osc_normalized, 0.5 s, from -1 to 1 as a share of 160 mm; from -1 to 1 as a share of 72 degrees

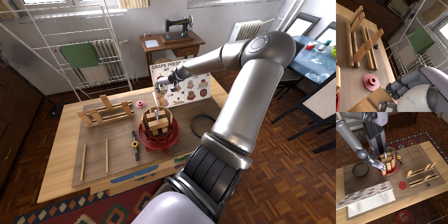R 467 -373 221, 7 12 -99, 96 25 10, 4, tips 13 31 104, 19 49 106, 4 48 105, -8 30 54. Base. Head -46 53. Camera 102 -56 684, 42 -43 -80, -72 -70 0

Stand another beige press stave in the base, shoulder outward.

[-0.284, -0.084, 0.003, 0.008, -0.011, 0.098, 1.00, 0.000, 0.000, 0.000, 0.000, 0.000, 0.000, 0.000, 0.000, 0.000, 0.000, 0.000, 0.000, 0.000, 0.000, 0.000, 0.000, 0.000]
